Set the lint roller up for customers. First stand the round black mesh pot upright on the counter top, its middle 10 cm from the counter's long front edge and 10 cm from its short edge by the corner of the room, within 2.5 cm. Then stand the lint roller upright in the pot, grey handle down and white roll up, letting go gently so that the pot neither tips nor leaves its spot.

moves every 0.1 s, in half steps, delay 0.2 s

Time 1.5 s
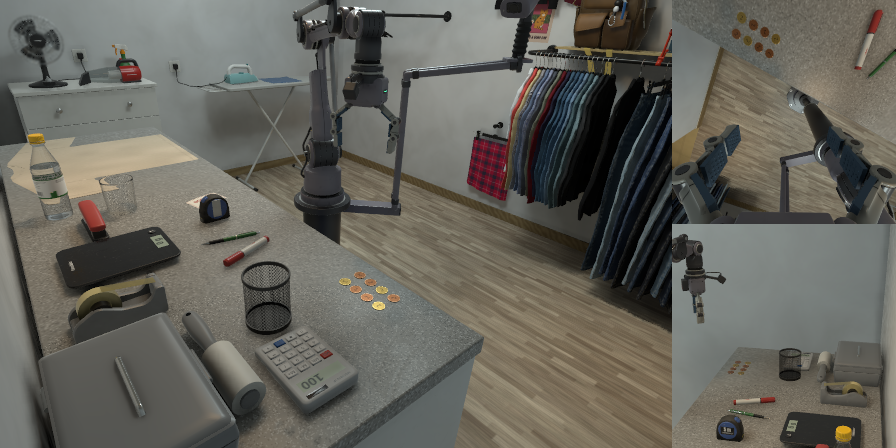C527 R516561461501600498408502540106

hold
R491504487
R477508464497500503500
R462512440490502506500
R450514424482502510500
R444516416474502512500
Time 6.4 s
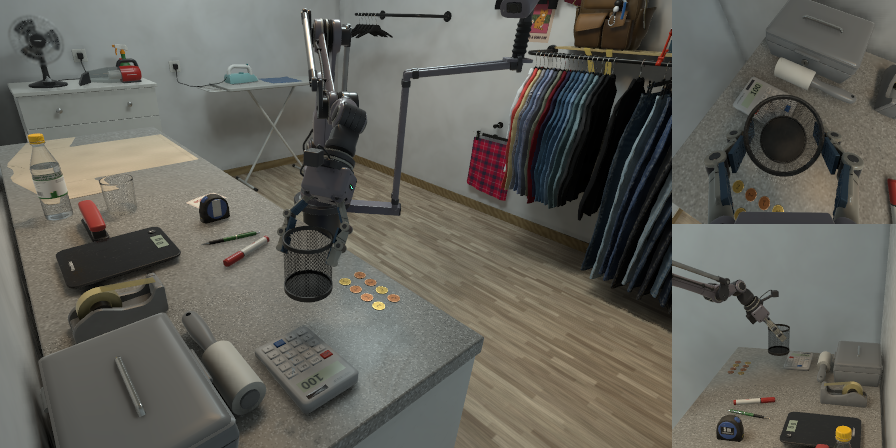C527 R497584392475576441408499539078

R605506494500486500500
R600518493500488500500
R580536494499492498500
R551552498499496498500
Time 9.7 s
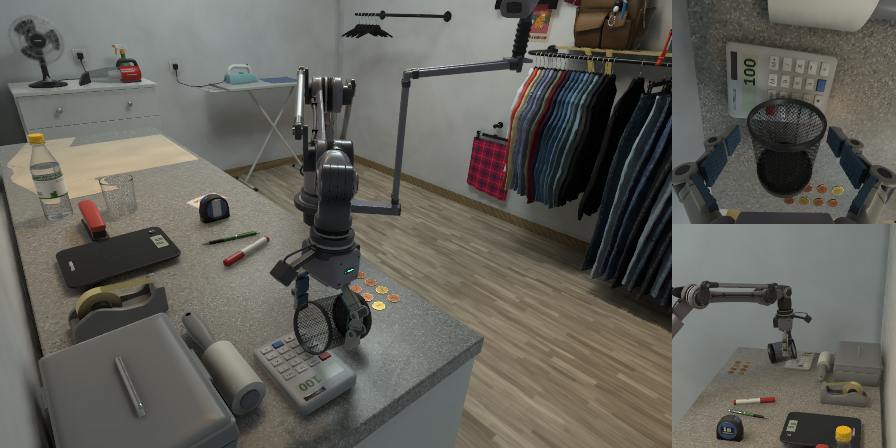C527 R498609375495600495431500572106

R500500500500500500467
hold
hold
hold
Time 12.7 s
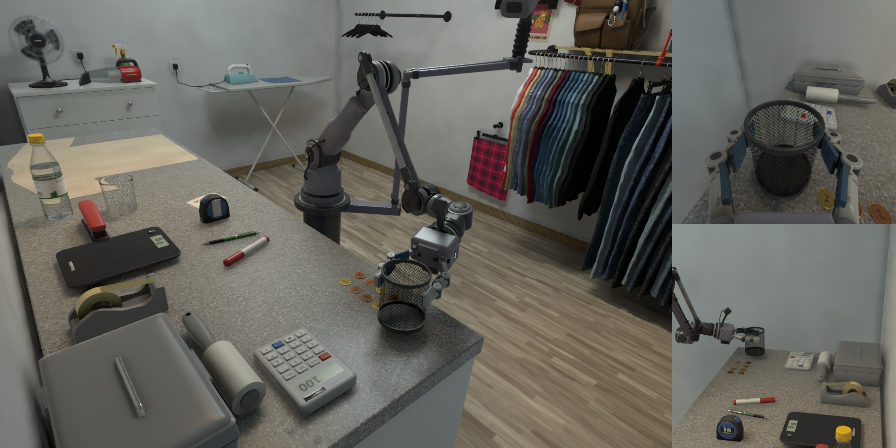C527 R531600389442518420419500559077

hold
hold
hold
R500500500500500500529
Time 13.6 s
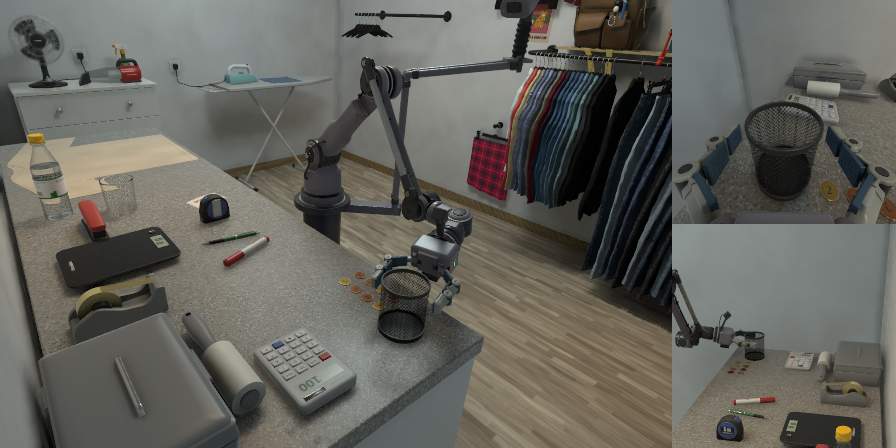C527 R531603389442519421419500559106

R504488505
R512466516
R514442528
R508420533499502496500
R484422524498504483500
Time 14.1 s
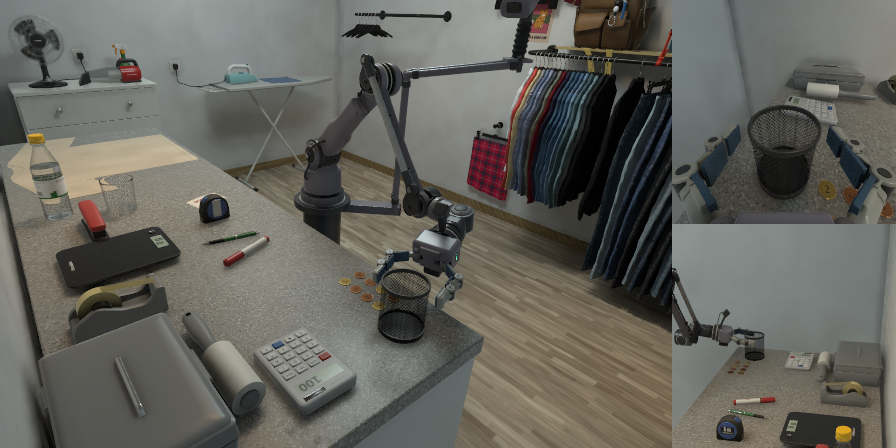C527 R532600391442519421419500559106

R446440507498506467500
R421464491496512453500
R416486483496518440500
R418498478496524435500
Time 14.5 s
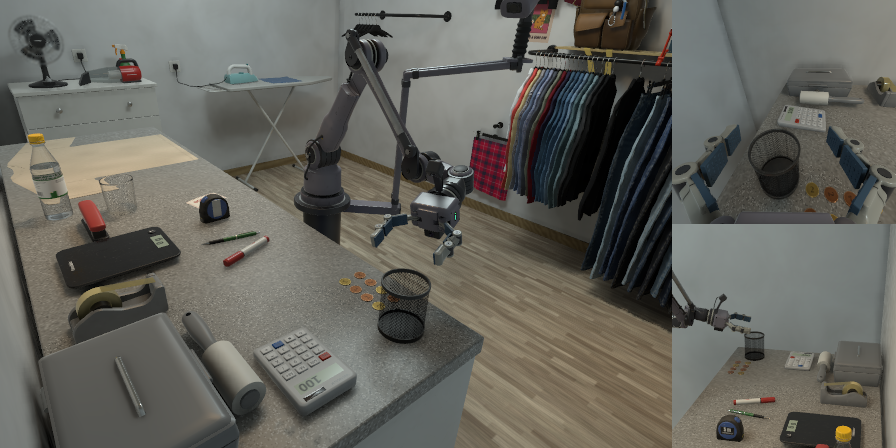C527 R525583395443529423423515562106

R421500479498528436500
R424500479499532438500
R425502480500536439500
R425502480502540441500
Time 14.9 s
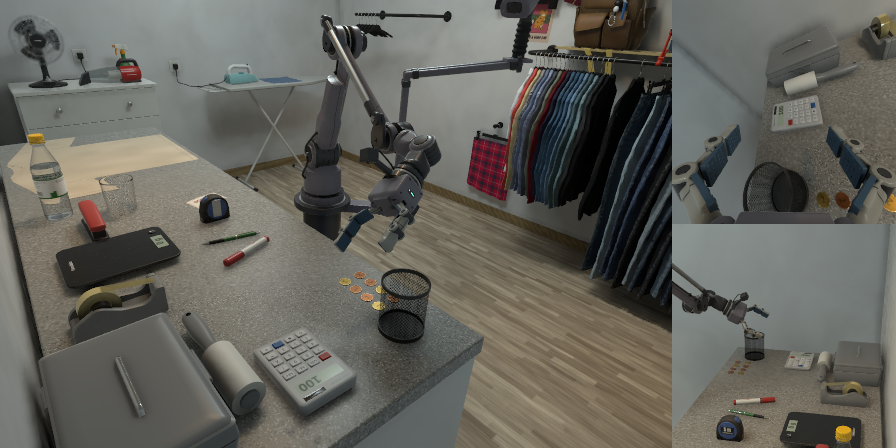C527 R510582392449551431448546572106

R424500479503542442500
R424500479504546446500
R425500480507548449500
R425502480509550452500
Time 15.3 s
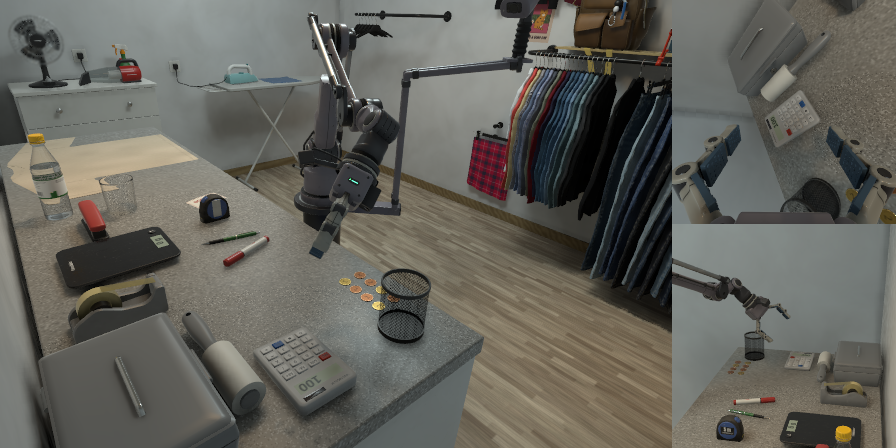C527 R490582387460575448504558581106

R422502477512554455500
R418508476511552461500
R416522473511544470500
R427534473509532479500
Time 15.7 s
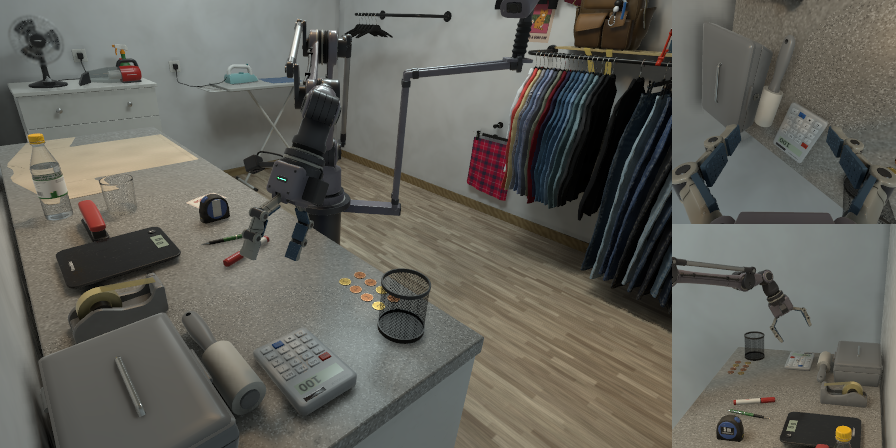C527 R475582383472589465549545575106

R450544479504518489500
R474538485502508496500
R490518495
hold
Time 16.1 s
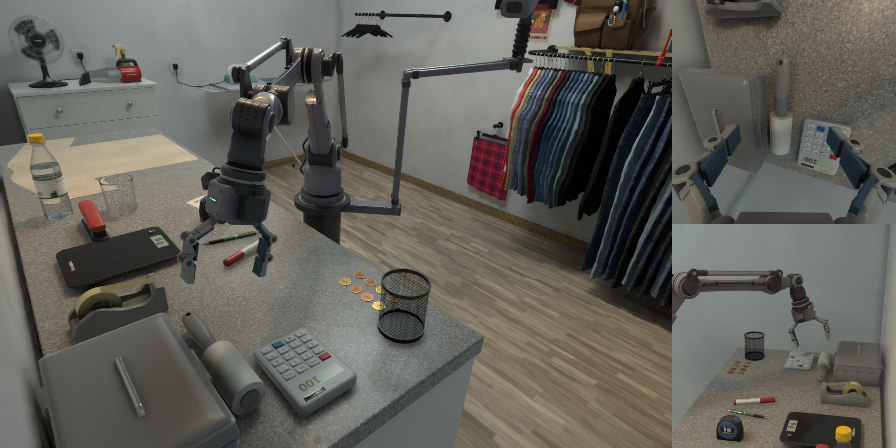C527 R460589378481595477573530561106

R500500500
hold
R499504498500500500460
R496514498500500500460
R492526497500500500460
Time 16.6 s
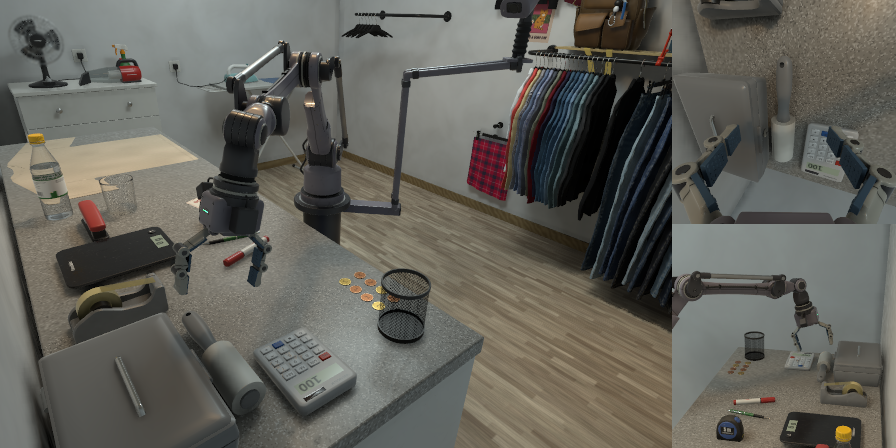C527 R458592377481596477574529561106

R489536491500500500460
R488546489500500500479
R487552488
R490552488
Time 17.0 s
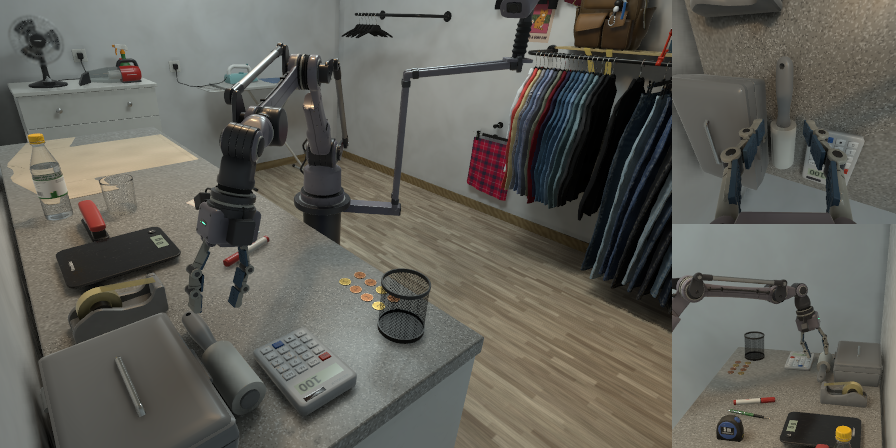C527 R457597376481596477574529561055

R491548489
R492540491
R493530492
R496518495
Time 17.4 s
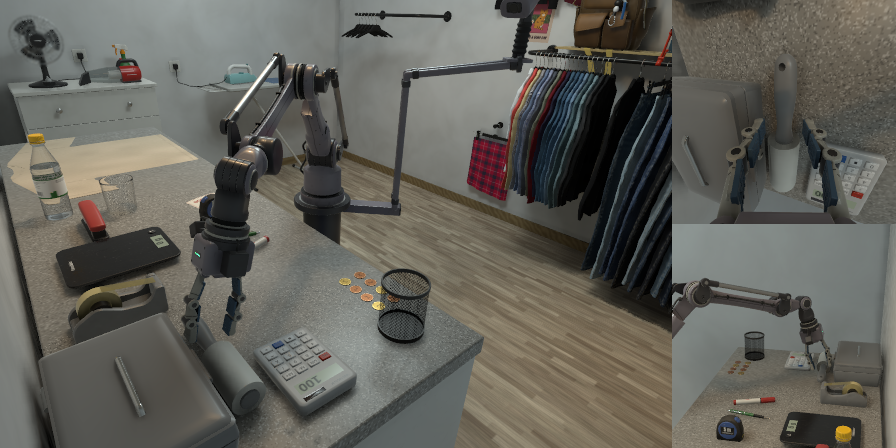C527 R454608373481596477574529561051

R499508498
hold
hold
hold
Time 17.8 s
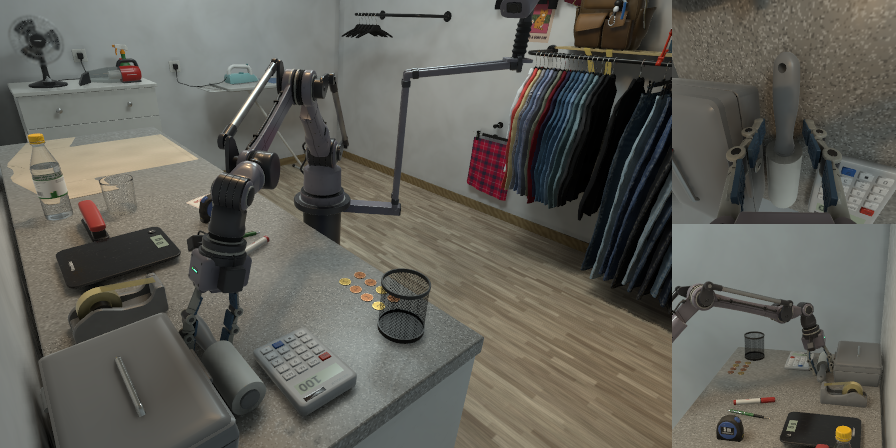C527 R453613372481596477574529561051

R500498500500500500463
hold
R500500500
hold
hold
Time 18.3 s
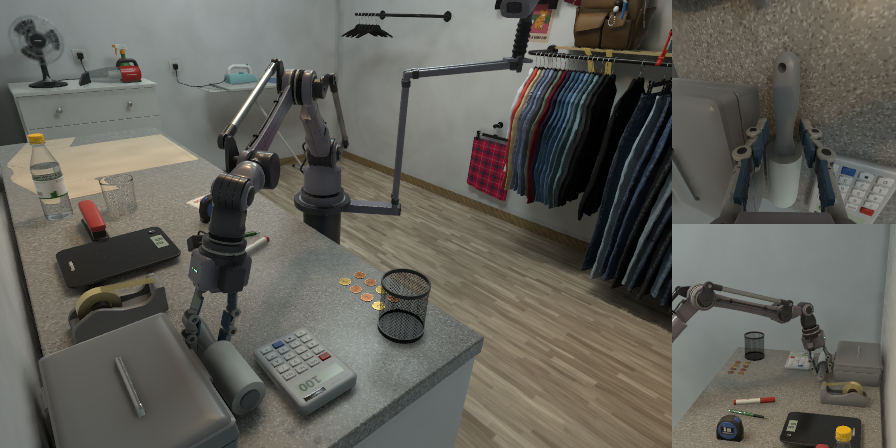C527 R453613372481596477574529561024

hold
R501494502
R504480505
R508464509500498500500
R512454516500492500500
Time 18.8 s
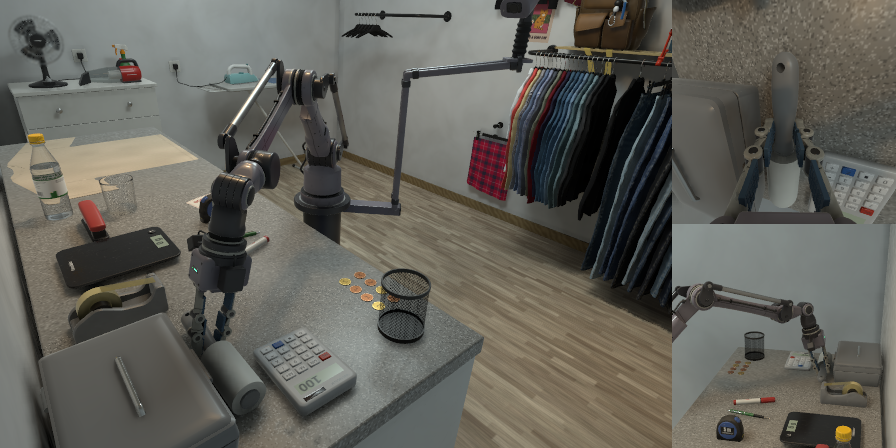C527 R453612372481596478574529561023

R513454521504480499500
R511462522507464499500
R511470525509450498500
R514476528510440496500
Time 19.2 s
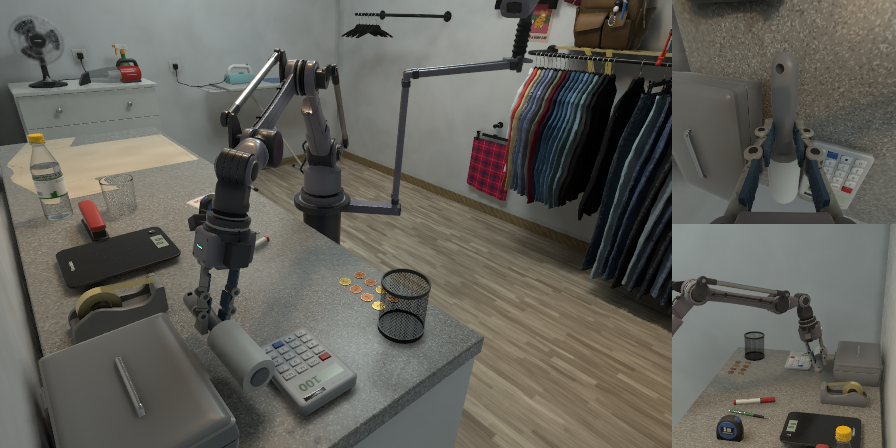C527 R456604375483596478569528567023

R512482529507436496500
R512488532507434496500
R512494535505432496500
R512498535502432496500
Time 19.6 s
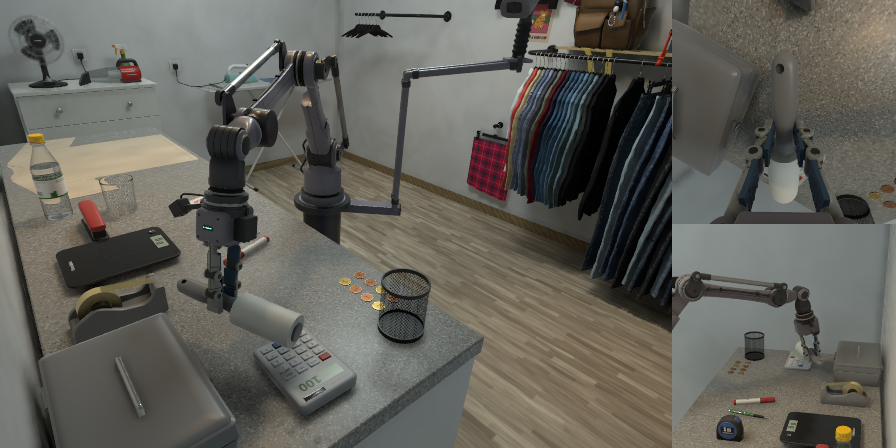C527 R459598382496598479529521593023

R512502535500432494500
R513504534498432494500
R510510533495432494500
R511518531493432495500
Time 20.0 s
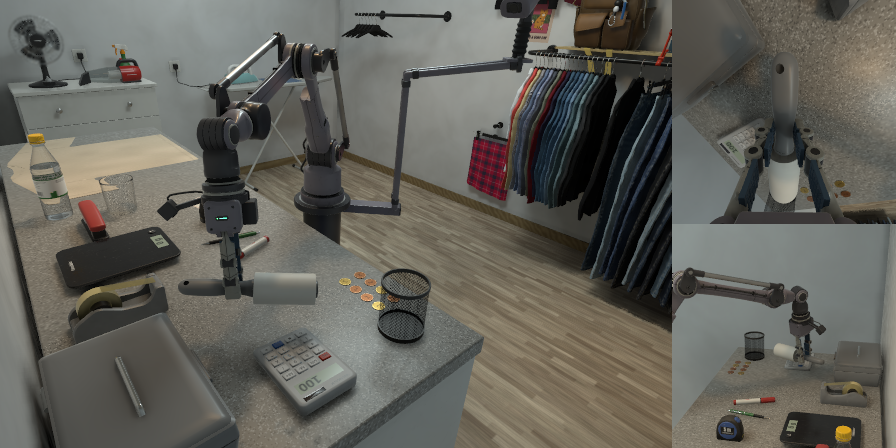C527 R461598390509598482478520596023

R511524528493438495500
R508530525492446494500
R506538519493462495500
R505544515497480497500
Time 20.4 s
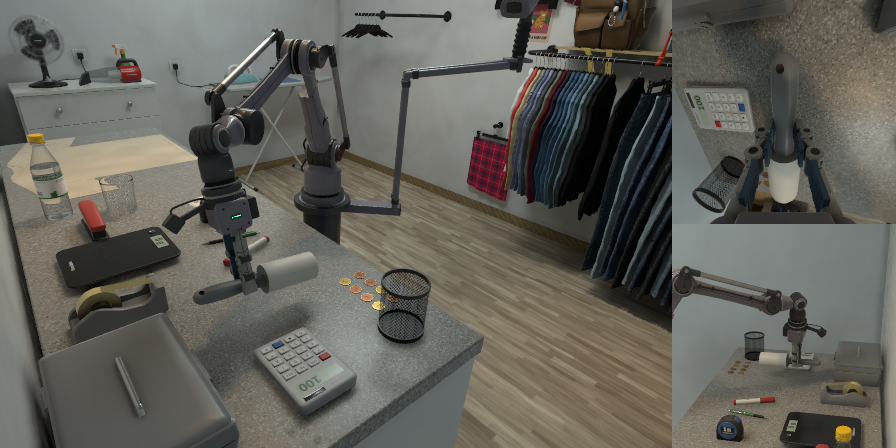C527 R464601396520597483441525576023

R504540510499492498500
R502530506500498500500
R501518504
R500508503
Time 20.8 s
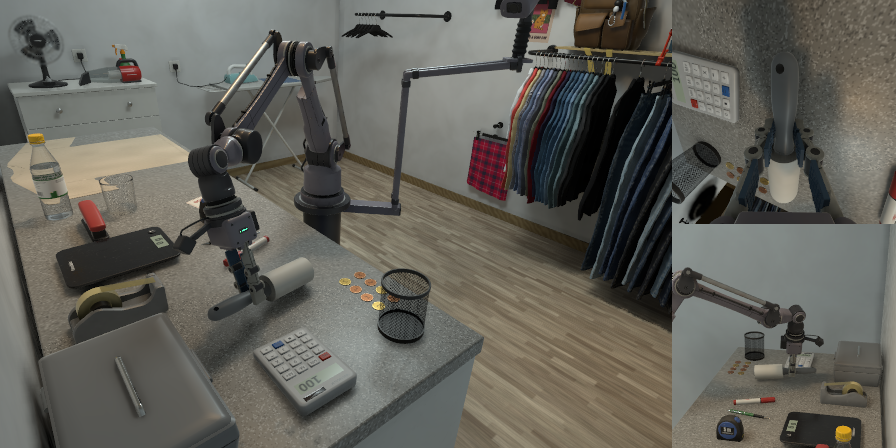C527 R465610399526595484428530563023

hold
hold
R500500500500500500540
R500500500500500500540
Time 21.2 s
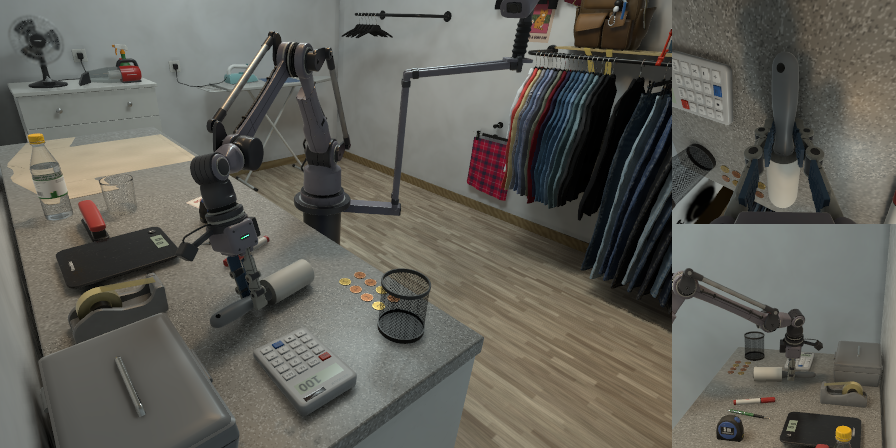C527 R465613400526595484428529563023

R500500500500500500540
R500500500500500500540
R500500500500500500540
R500500500500500500527
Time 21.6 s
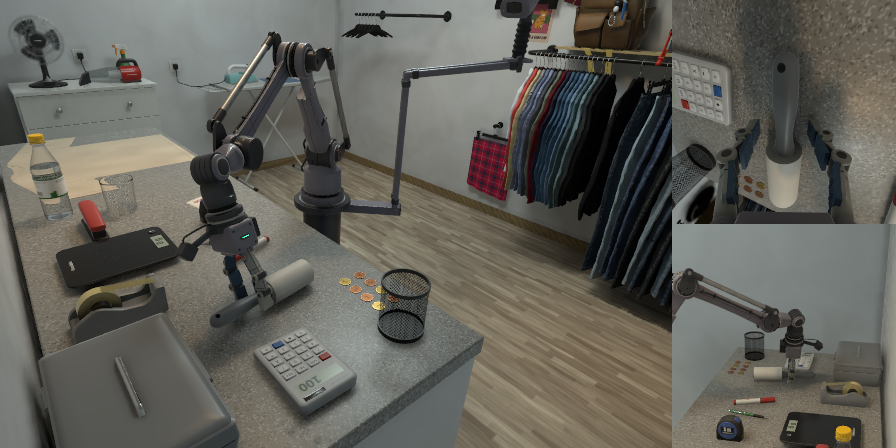C527 R465613400526595484428530563070

hold
hold
R501498502
R508484506500500503500
R513468512497500508500
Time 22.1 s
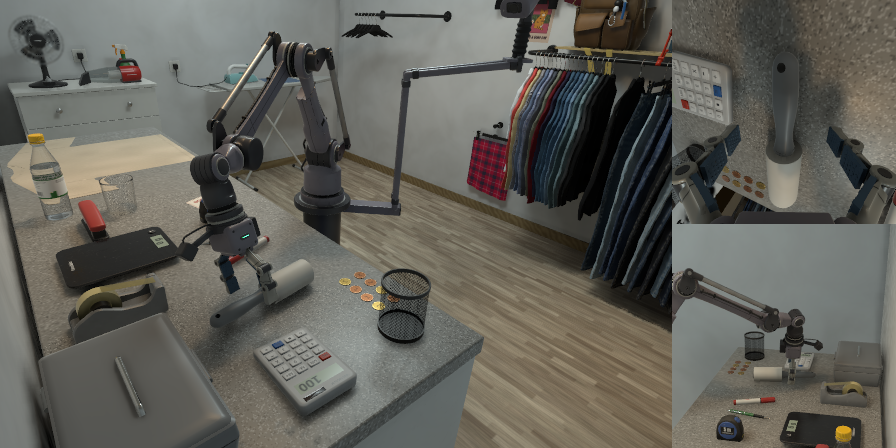C527 R465613400526595484428530563106

R517460520489502520500
R522458526480506535500
R527460532475508548500
R533466538472510556500
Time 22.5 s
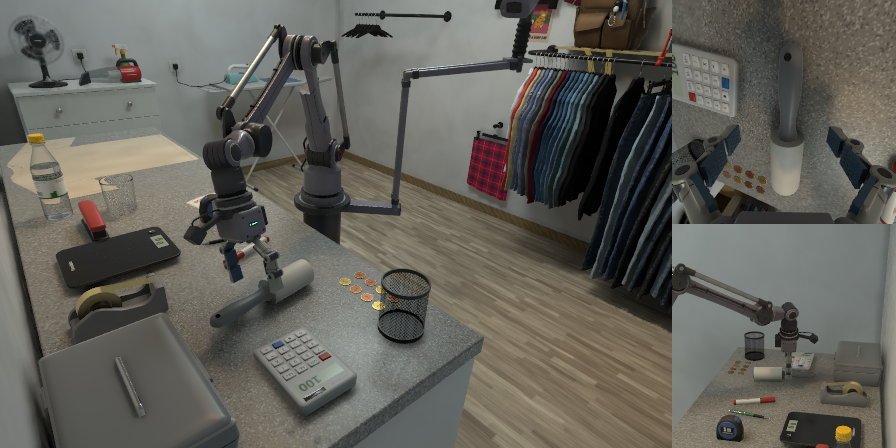C527 R467607402518596481426526562106

R535472541470508557500
R535478541472508550500
R533484538479506537500
R529488533488504523500
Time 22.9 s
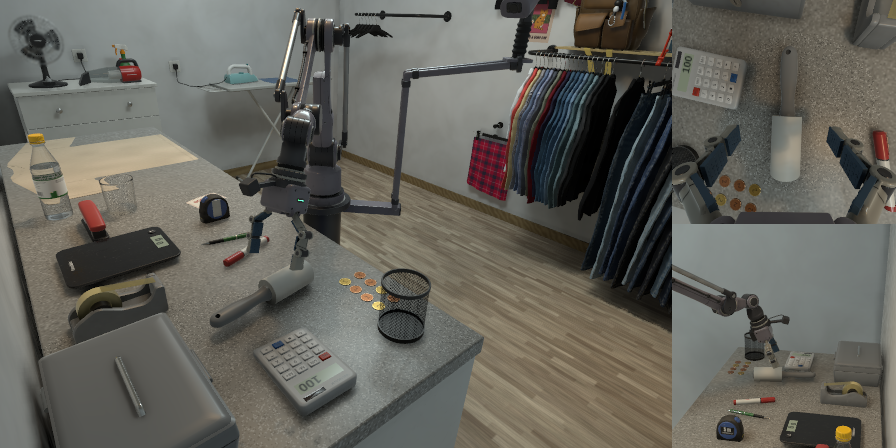C527 R475599410478590462423508564106

R517494520494502511500
hold
hold
hold
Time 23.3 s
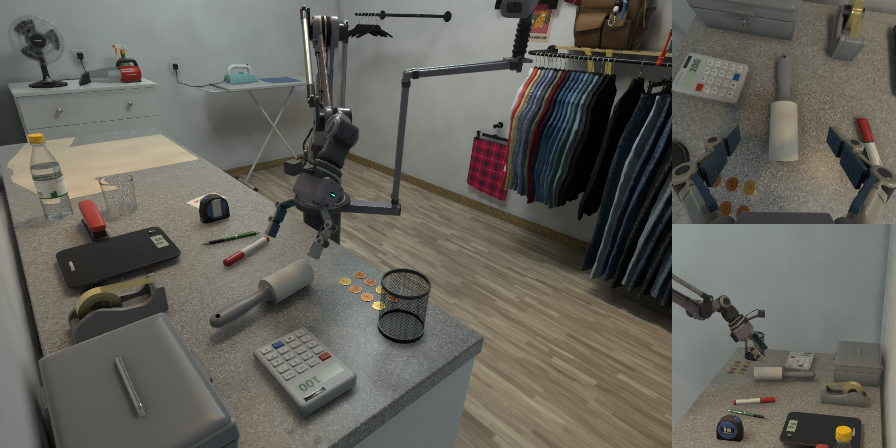C527 R481597417459578453425500566106

hold
R499516498503500500474
R496534495
R492544491
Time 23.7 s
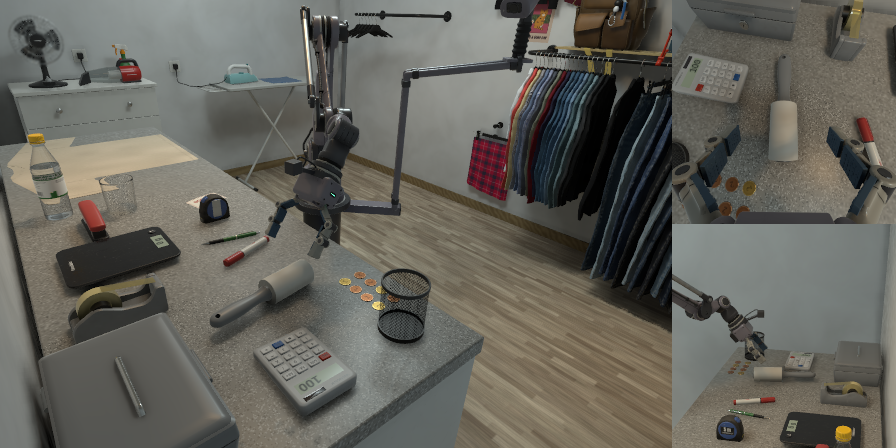C527 R481597417460579453425500566106

R490550488
R490548488
R490540488
R491532489
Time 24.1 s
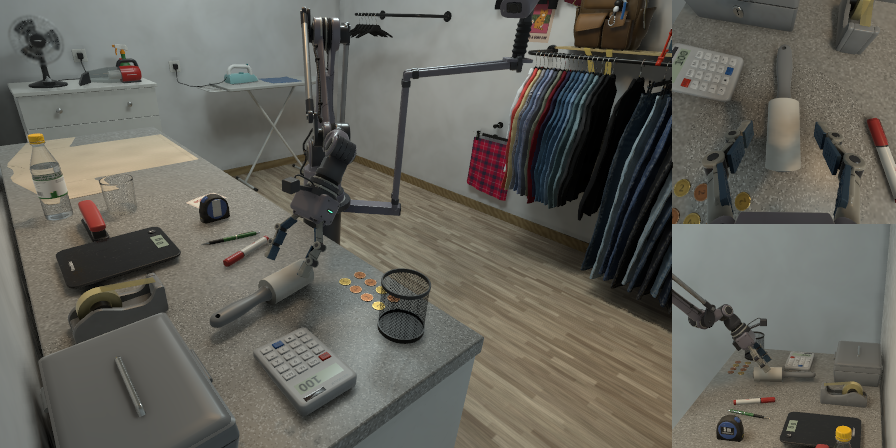C527 R479607415459579454425500566080

R493524492
R497512497
hold
R500500500
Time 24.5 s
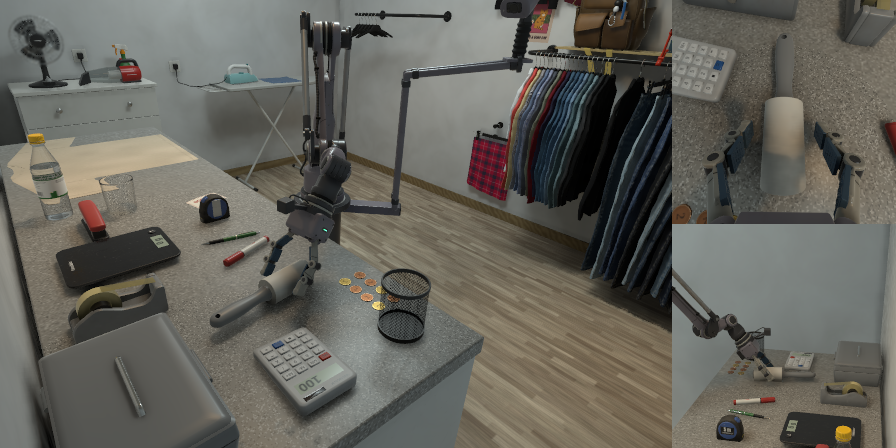C527 R477614413459579454425500566080

hold
R500500500500498500465
hold
hold
hold
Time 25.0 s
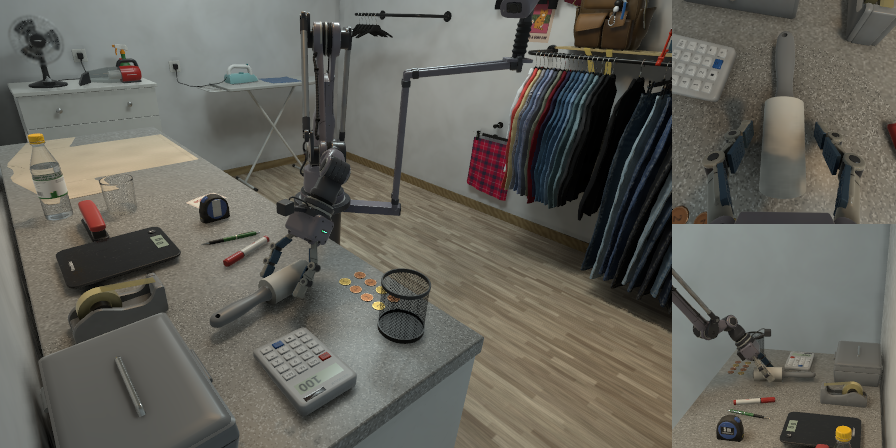C527 R477614413460579454424500565066

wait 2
R500498500
R500482500
R502462499
R503440497
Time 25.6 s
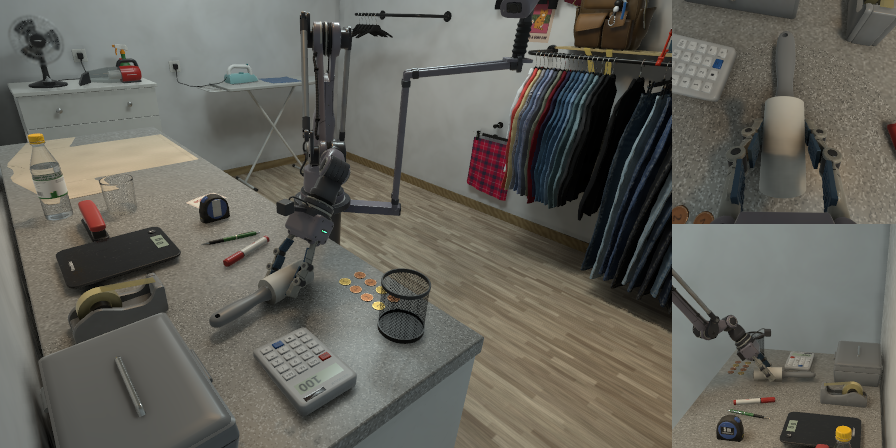C527 R477614413460579454424500565051

R507422496499502498500
R513414494492508491500
R519414491486516483500
R524420488479526473500
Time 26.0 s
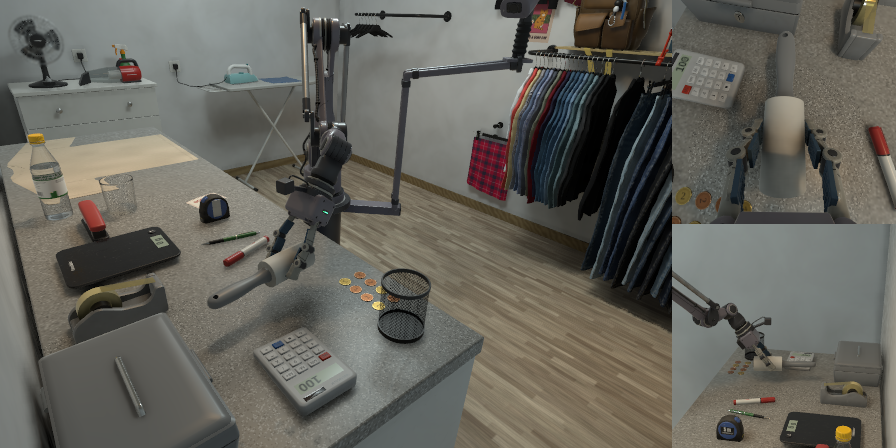C527 R478599412461580454425501566051

R526430488474534461500
R529440488472538453500
R529448488472540450500
R531452487475542450500
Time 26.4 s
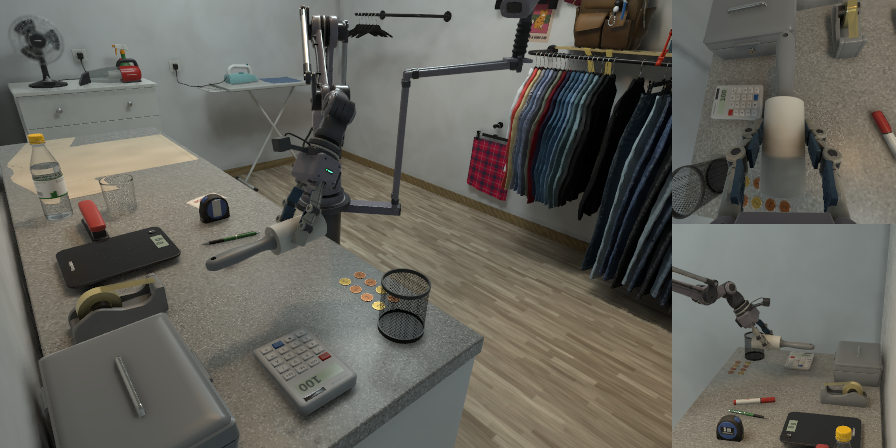C527 R483583410468580450441525577051

R532454485477542449500
R537456484478542447500
R539460484480540446500
R542462482483540446500
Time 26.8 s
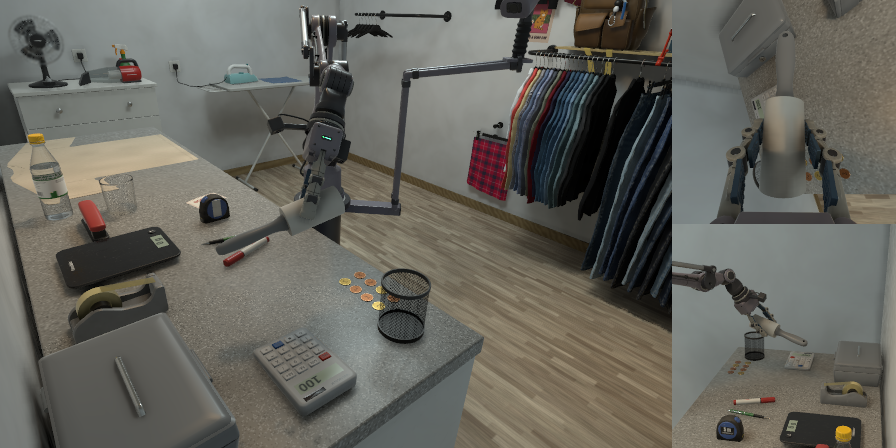C527 R491571407483579441489558581051

R545464482486540444500
R547468481487538442500
R550470481489538444500
R551474480492538441500
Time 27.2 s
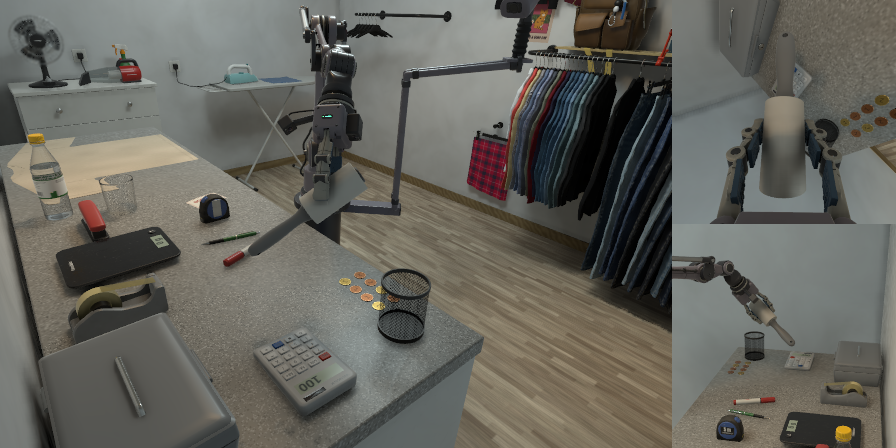C527 R499563404495576435533562571051

R551476480493536440500
R554478480495536439500
R558480479496534440500
R563480475498530446500
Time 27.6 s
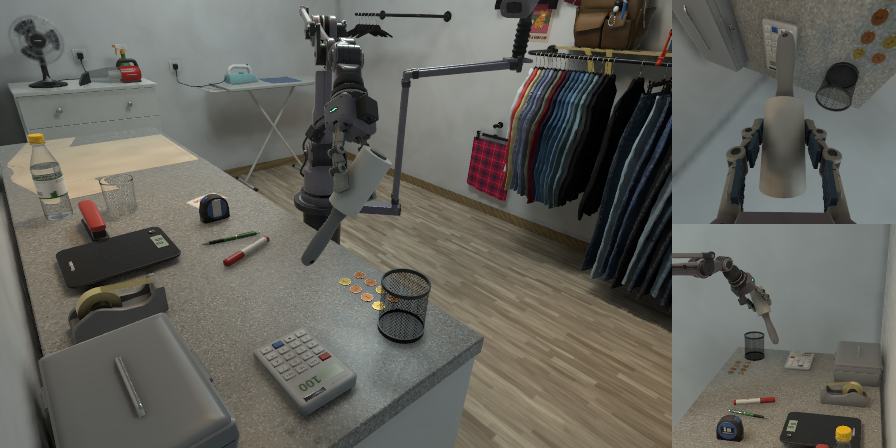C527 R512557399510569429579538548051

R569482472500524455500
R564486476501516470500
R552490481500508484500
R529496488499502493500
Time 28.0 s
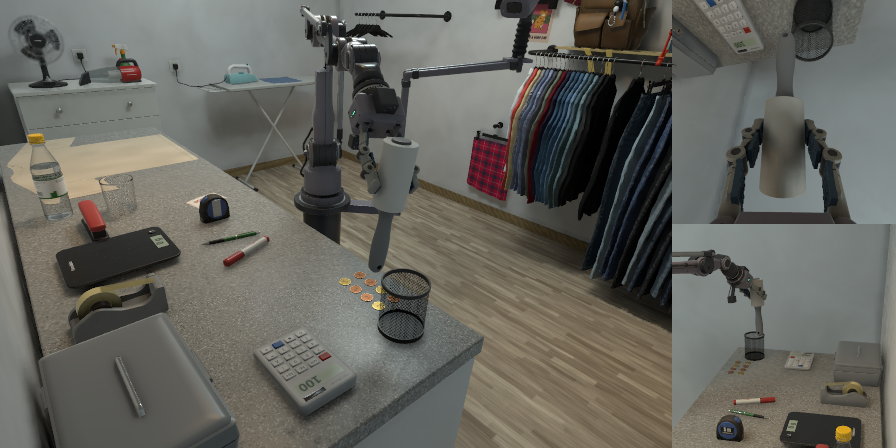C527 R524553394519563425595507530051

hold
R500500500
hold
R500502500
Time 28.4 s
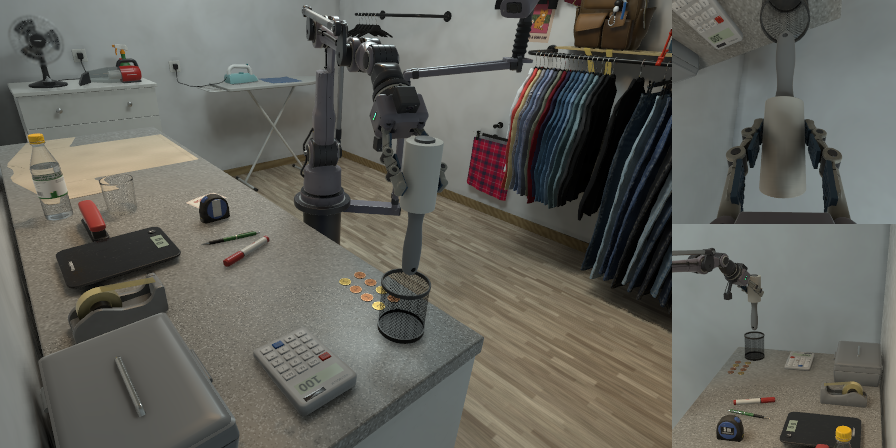C527 R532552391521562424596500527051

R500518500
R500536503
R500548503
R500554503
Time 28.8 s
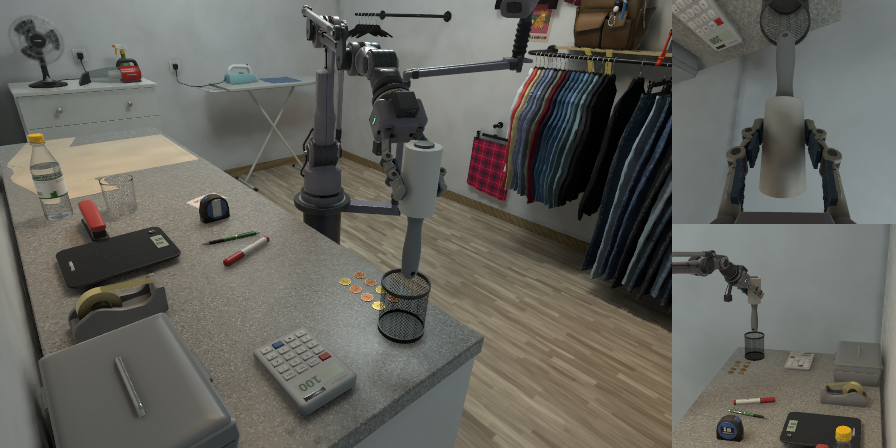C527 R532555391521562424596500527051

R498558501
R498560501
R498556501
R500548500
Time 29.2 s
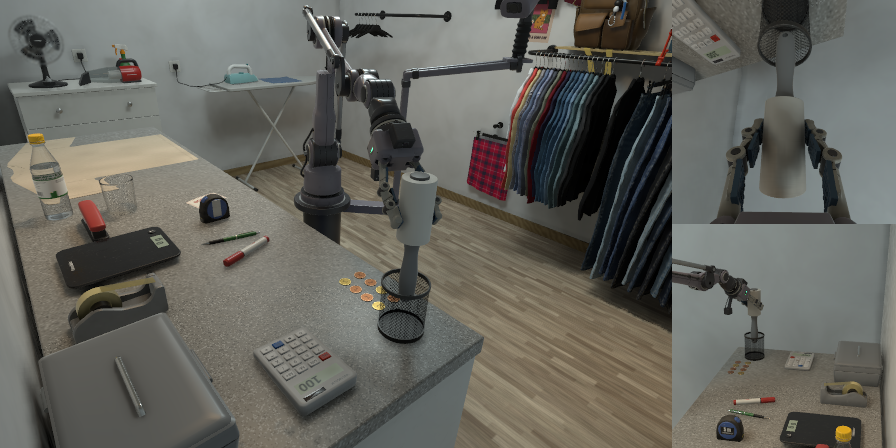C527 R532569391521561424596500527051

R501540502
R501532502
R500522500
R498514501
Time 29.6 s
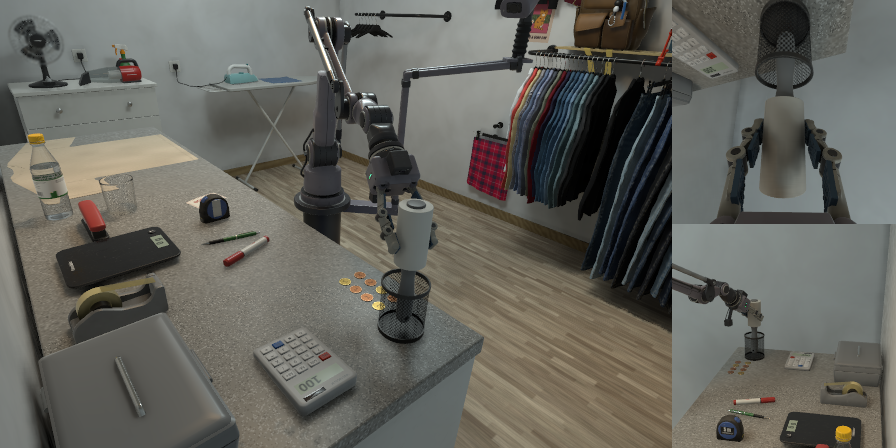C527 R532578391521562424596500527051

R498508501
R500502500
hold
hold
